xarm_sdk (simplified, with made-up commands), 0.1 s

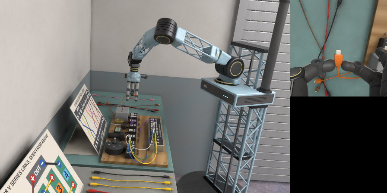R 531 -439 952, 1 -1 -100, 38 92 0, 11, tips 0 -19 158, 30 94 176, 0 15 160, -30 95 177. Base. Camera 1253 1384 1612, -39 -86 -32, -92 39 8
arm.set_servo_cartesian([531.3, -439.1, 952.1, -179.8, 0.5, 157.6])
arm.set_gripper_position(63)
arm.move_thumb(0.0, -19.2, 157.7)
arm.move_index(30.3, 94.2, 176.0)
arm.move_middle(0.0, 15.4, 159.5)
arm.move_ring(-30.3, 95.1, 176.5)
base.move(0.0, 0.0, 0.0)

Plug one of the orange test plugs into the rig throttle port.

arm.set_servo_cartesian([531.6, -439.2, 952.3, -179.8, 0.5, 157.6])
arm.set_gripper_position(0)
arm.move_thumb(0.0, -11.0, 153.3)
arm.move_index(30.3, 95.1, 175.7)
arm.move_middle(0.0, 2.1, 152.6)
arm.move_ring(-30.3, 95.0, 176.6)
base.move(0.1, 0.0, 0.0)
